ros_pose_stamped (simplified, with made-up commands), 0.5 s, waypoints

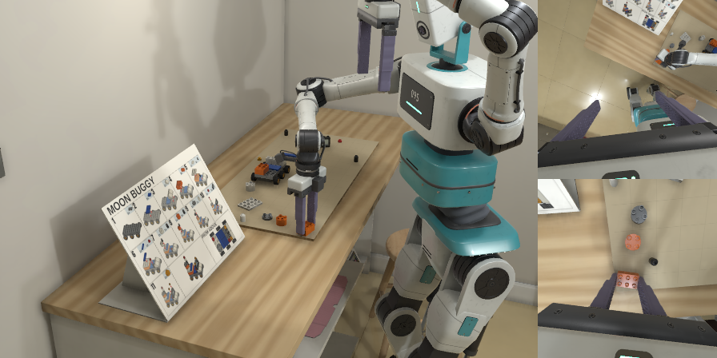R 407 -74 30, 0 0 -100, -72 -69 0, 46. L 330 174 530, 0 0 -100, 0 -100 0, 128. Base. Camera 818 1492 923, -17 -89 -42, -98 19 0
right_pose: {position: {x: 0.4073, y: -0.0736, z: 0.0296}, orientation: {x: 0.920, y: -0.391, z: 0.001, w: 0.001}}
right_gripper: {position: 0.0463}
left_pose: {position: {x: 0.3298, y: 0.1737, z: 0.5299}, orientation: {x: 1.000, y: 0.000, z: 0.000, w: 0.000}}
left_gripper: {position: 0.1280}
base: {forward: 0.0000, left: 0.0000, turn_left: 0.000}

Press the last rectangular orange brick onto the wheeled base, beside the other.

right_pose: {position: {x: 0.3956, y: -0.1095, z: 0.0635}, orientation: {x: 0.924, y: -0.383, z: -0.003, w: 0.002}}
right_gripper: {position: 0.0363}
left_pose: {position: {x: 0.3297, y: 0.1737, z: 0.5299}, orientation: {x: 1.000, y: 0.000, z: 0.000, w: 0.000}}
